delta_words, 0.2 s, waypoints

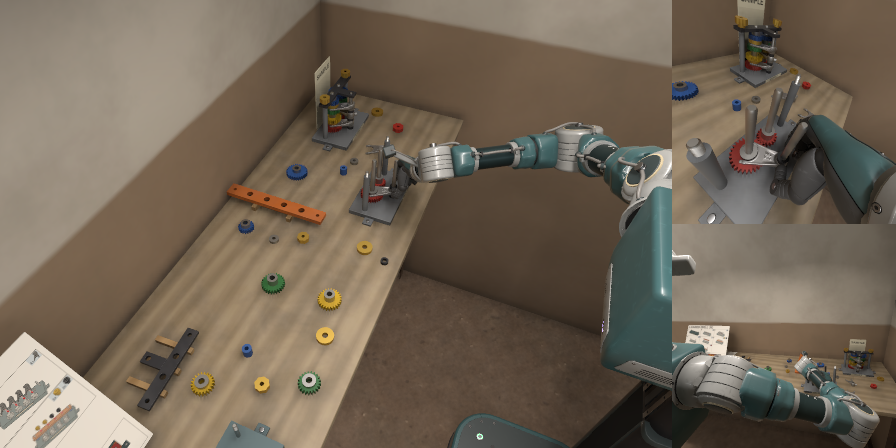R 148 880 927, -35 94 4, 12 0 99, 15, tips 17 26 106, 17 68 108, 7 43 74, -10 40 65, -22 40 59. Base. Camera 924, 0 74 67, 100 0 0

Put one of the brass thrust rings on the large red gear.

R up 34 away 1 open 11t499493501i499507501m500500500r500500501l500500500 B500500500
